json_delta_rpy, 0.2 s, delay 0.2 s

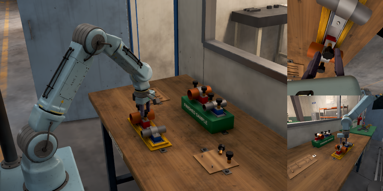R 526 194 99, 0 0 -100, -82 -57 0, 37. Base. Camera 99 -1048 774, 30 86 -41, 93 -35 -6

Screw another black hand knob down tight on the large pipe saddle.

{"arm": {"position": {"x": 3.0, "y": 0.1, "z": -0.3}, "rotation": {"roll": 0.3, "pitch": -0.3, "yaw": 8.1}}}
